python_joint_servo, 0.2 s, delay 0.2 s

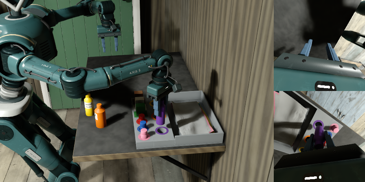R joints 86 44 -77 60 82 -98 -118, 577 -373 949, -1 0 -100, -73 -68 1, 33. L joints 91 38 -77 111 -84 102 -14, 407 128 1005, 0 0 -100, -100 -4 0, 49. Torso joints 360. Base. Camera 405 -1355 1608, 7 86 -50, 99 -10 -3
right.servo_j([1.496, 0.768, -1.343, 1.043, 1.437, -1.708, -2.062])
right.gripper.move(0.033)
left.servo_j([1.591, 0.661, -1.339, 1.940, -1.470, 1.788, -0.236])
left.gripper.move(0.049)
torso.move(0.360)
base.move(0.000, 0.000, 0.000)

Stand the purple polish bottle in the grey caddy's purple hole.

right.servo_j([1.469, 0.747, -1.346, 1.006, 1.422, -1.671, -2.079])
right.gripper.move(0.029)
